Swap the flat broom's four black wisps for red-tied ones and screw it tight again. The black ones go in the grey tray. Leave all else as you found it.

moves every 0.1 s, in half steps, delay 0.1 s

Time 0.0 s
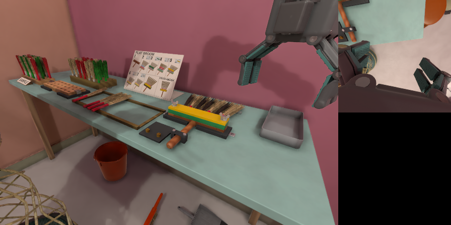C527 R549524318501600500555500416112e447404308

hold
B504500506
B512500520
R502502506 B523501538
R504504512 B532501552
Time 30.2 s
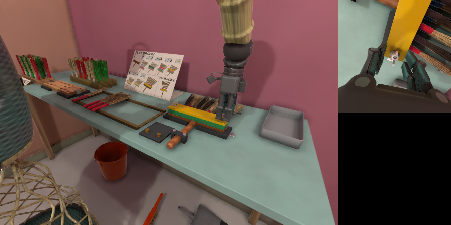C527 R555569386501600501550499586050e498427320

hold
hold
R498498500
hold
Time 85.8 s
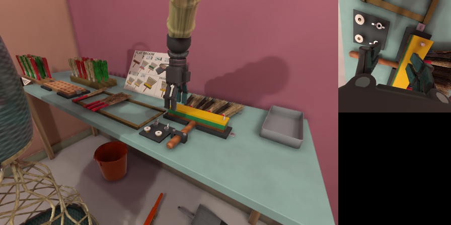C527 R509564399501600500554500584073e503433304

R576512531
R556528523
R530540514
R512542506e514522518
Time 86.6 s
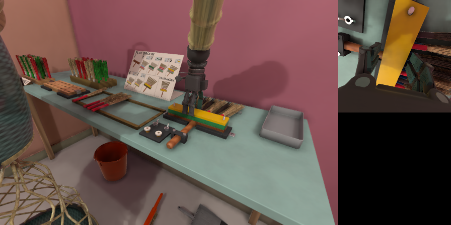C527 R525574405500600500554500584073e509442312

hold
R498498500500500500478
hold
hold
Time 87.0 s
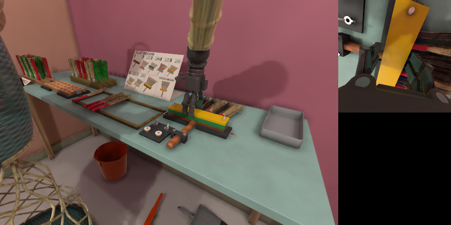C527 R525574405500600500554500584067e509442312

R500500500
hold
hold
R498500500500500500490
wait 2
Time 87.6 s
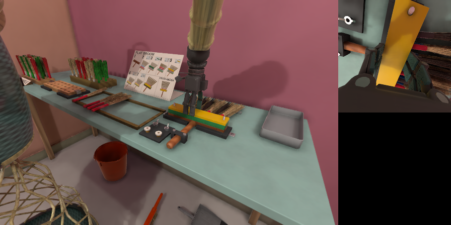C527 R525574405500600500554500584058e509442312

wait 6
R500496502
R498488502
R498474502
R498462500
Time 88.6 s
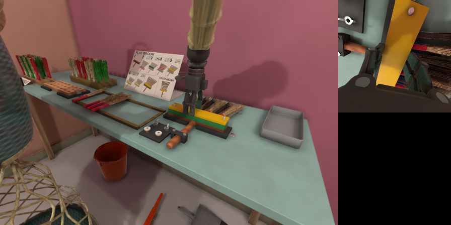C527 R525573405500600500554500584058e509442311

R500452498
R504452492
R512462474e493492456
R521474454e499502440
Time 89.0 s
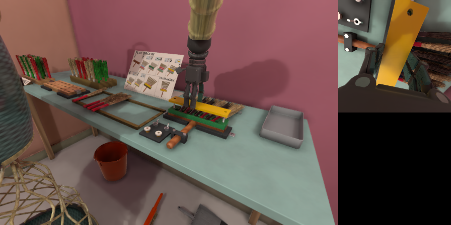C527 R526564405500600500554499584058e507438307

R533488432e501510426
R543498415e499516416
R547506407e499522410
R547506407e495524412
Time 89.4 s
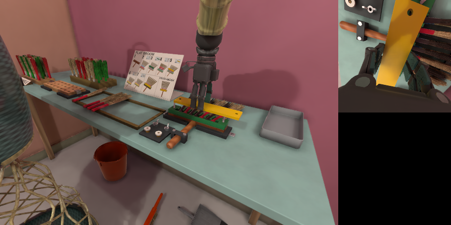C527 R532561391500600501554499584058e506440291

R545506407e493526414
R545506407e491528414
R545510409e489528422
R541518417e491530434
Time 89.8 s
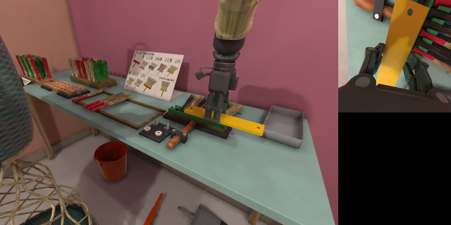C527 R542562371500600501554499584058e505447272

R529540440e499530460
R519560462e510528488
R510576482e518528510
R504574496e522526520
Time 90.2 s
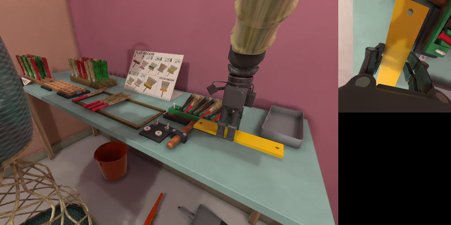C527 R549571357500600501554500584058e505454262

R498558500
R498538502
R496520502
R498508502
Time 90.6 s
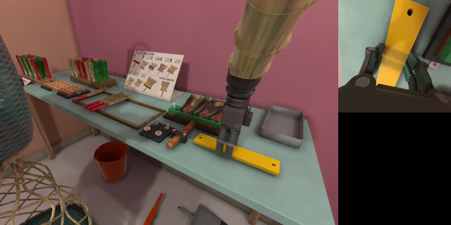C527 R549584356500600500554500584058e509458266

hold
hold
hold
R498500500500500500514
hold
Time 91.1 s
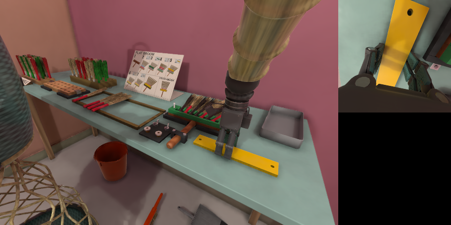C527 R549585356501600500554500584058e509458266

hold
hold
hold
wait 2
R500486502
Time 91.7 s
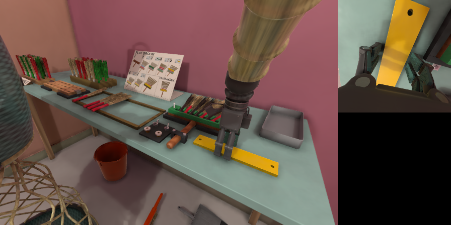C527 R549585356501600500554500584072e509458266

R500468504500504500500
R498444514500518500500e486474496
R498426528500534500460e484462510
R499424548500552500460e487448538
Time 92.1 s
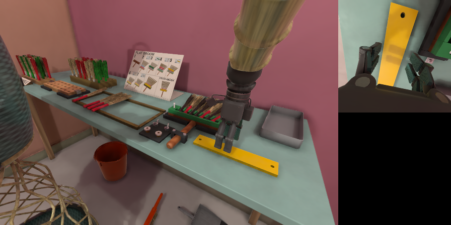C527 R549577358501600500561499579072e507455266

R501432568500568500460e491440566
R501454584500578500465e497444594
R503474594500580500500e500450612
R503490600500580500500e502460624
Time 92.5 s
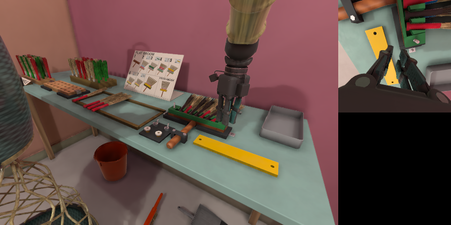C527 R550565373501600500592499539019e505443279

R503496606500580498500e500468628
R501500606500582498500
R501504602502580500500
R501514584502576500500
